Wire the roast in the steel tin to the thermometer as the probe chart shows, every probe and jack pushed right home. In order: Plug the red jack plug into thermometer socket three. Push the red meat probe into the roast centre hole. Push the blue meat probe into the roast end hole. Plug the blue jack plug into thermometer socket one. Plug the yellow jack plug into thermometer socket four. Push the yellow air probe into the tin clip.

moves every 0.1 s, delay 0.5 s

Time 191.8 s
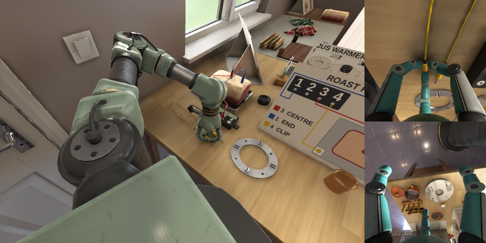C548 R623571184500600500485500599142t500418647i571541647m429541647e598539124 L526632350505600496517503599015t500513646i511493646m482490645e459549369 E557548

L498491500m510505495
L499489500t500488494i488513491m507504497
Re501500501 L499487499t500490496i491512493m505502499e501492500
L499487499t500490495
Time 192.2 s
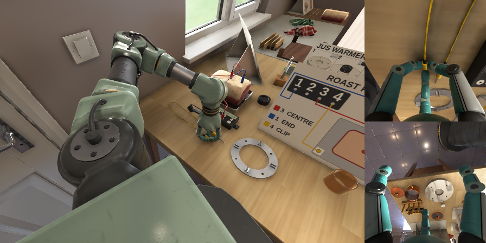C548 R623571184500600500485500599142t500418647i571541647m429541647e598539124 L526631350505600496517503599010t500511646i509492645m487493643e458549368 E557548

L499489499i491513492
L499492500
hold
hold
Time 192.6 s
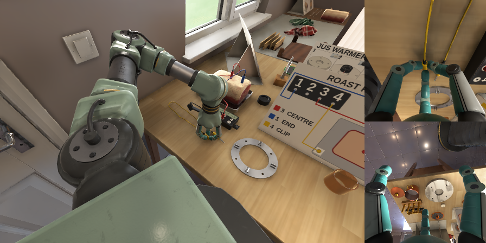C548 R623570184500600500485500599142t500418647i571541647m429541647e598539124 L525628350505600496517503599010t500512646i509492645m487493644e458547368 E557548

Li491514492m504501498
hold
hold
hold
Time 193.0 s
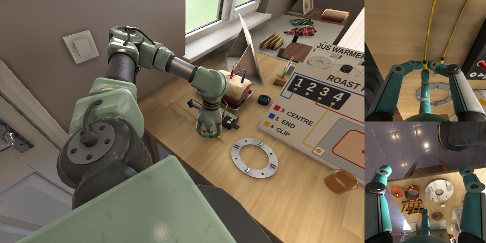C548 R623570184500600500485500599142t500418647i571541647m429541647e598539124 L525625350505600496517503599010t500512646i510493646m487493644e457545368 E557548

L502490500503501502500t500487492i488515490m505502497
L506481501506502504500t501484491i485518487m509505495
L516470502514505509500t501483490i484518486m510505494
L526467504521508515500m510505495
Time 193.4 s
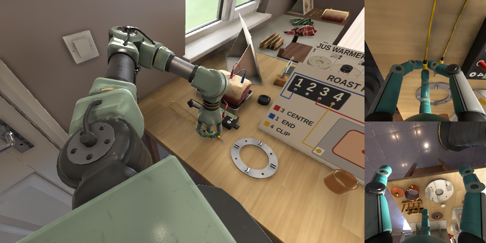C548 R623570184500600500485500599142t500418647i571541647m429541647e598539124 L525625350505600496517503599010t500512646i511493646m488493644e457545368 E557548

L537474506527510521500t501482490i483519485m511506494
L543486508530511524500t501480488i480520482m513507492
L545496509531511526500t501478486i478522479m515509490
L544500510530510526500t501477485i477522478m516509489
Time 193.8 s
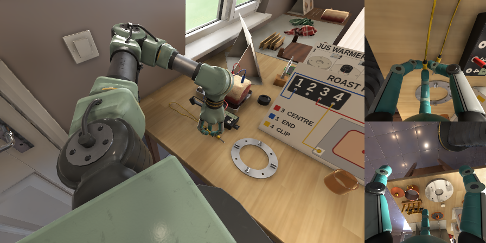C548 R623570184500600500485500599142t500418647i571541647m429541647e598539124 L528620351499600504519496598010t500512646i510493646m488493644e464542369 E557548

L540504509527509525500t501477485e594510453
L534507507523507522500t501477485m516509490e574526457
L525508505517505517500t501478486e551530467
L517506504512504511500e533523476
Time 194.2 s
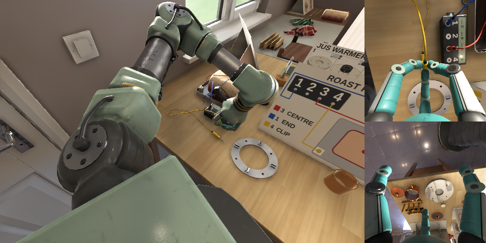C548 R623571184500600500485500599142t500418647i571541647m429541647e597539124 L541613355475588540537470588009t500511646i510494645m488493644e502530363 E557548

L508503503506502506500t501480488i480522482m512507493
Lt501484491i485520487m507503497
L499499500t501483490i484520485
L498499499500501499500t501482490
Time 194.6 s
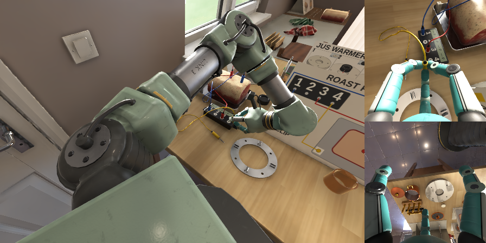C548 R623571184500600500485500599142t500418647i571541647m429541647e597539124 L554614359457561567556460573009t500511645i510493645m488493644e531535347 E557548

Lt501482490m506504497
hold
L499499501t501482489
L497500504t501482489
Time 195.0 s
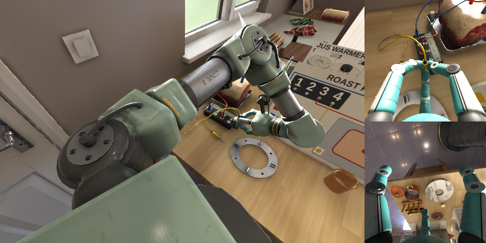C548 R623570184500600500485500599142t500418647i571541647m429541647e597539124 L557615360455555571559459570009t500511646i511494646m488493644e535538344 E557548

L494500508t501482489
L490501512500499500500t501482489
L489503515t501482490m505503497
L489505515t502482490
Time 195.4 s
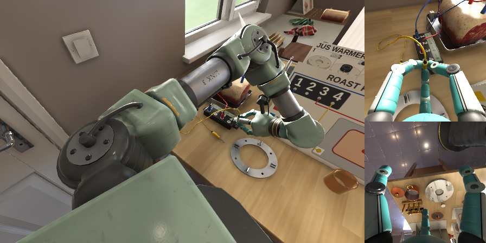C548 R623570184500600500485500599142t500418647i571541647m429541647e597539124 L557615360456555571559458569009t500511646i511494646m488493644e535538344 E557548

L490506513t502482489i483520484
L492507509t502482489
L495507506t502481489
L497507503t502481489
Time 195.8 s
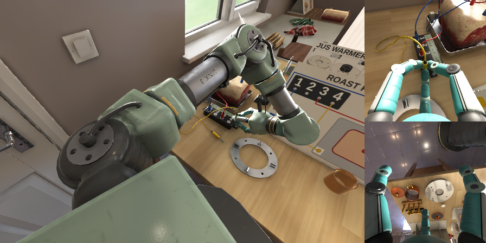C548 R623570184500600500485500599142t500418647i571541647m429541647e597539124 L555616364455555571559458569009t500511646i511494646m488493644e532539347 E557548

L498506501t502481489m504503497
L499505500t502481489
L499504500t502481489
Lt502481489m504503498
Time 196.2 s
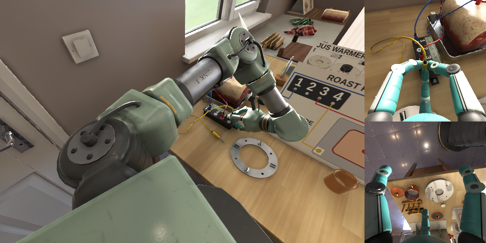C548 R623570184500600500485500599142t500418647i571541647m429541647e597539124 L552619367455555571559459570009t500511646i511493645m488493644e529541349 E557548

Lt502481489i482520484
Lt502481489
Lt502481489
Lt502481489
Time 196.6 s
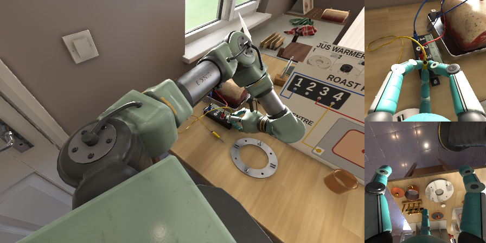C548 R623570184500600500485500599142t500418647i571541647m429541647e597539124 L552621368455555571559458569009t500511646i511494645m488493644e529543349 E557548

L499499500500500499500t502481489
L498501500498500498500t502481489
L498503501495500497500t502481489
L498504501493500496500t502480488i481521483m505504497
L498503501492500495500t502478486i478522480m507505496
L498502501493500495500t502476484i476523477m510507494
